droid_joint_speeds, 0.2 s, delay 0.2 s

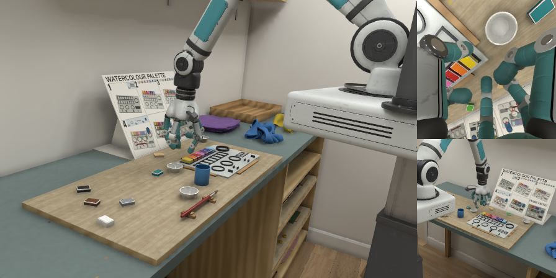R joints -13 41 109 0 27 7, 556 116 84, 5 1 -100, 99 12 5, 36, tips 0 -41 147, 26 -8 108, 11 15 147, -11 15 147, -26 -8 109. Torso joints 778. Base. Camera -186 875 406, 62 -74 -27, -75 -65 9

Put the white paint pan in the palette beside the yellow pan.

[-0.57, -0.02, -0.05, -0.03, 0.10, 0.76, 0.77, 0.000, 0.000, 0.000, 0.000, 0.000, 0.000, 0.000, 0.000, 0.000, 0.000, 0.000, 0.000, 0.000, 0.000, 0.000, 0.000, 0.000, 0.000, 0.00]
